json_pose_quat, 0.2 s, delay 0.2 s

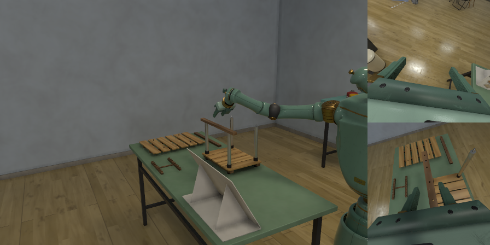R 530 -690 346, 2 -73 -69, -100 -2 -1, 48. L 549 411 360, 77 16 -62, 20 -98 -1, 110. Base. Camera 1471 889 828, -39 -88 -28, -91 42 -4
{"right": {"position": [0.530, -0.690, 0.346], "rotation": [0.275, 0.655, -0.643, 0.286], "gripper": 0.048}, "left": {"position": [0.549, 0.411, 0.360], "rotation": [0.048, -0.895, -0.087, -0.436], "gripper": 0.110}, "base": [0.000, 0.000, 0.000]}

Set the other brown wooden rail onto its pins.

{"base": [-0.003, -0.012, 0.003]}
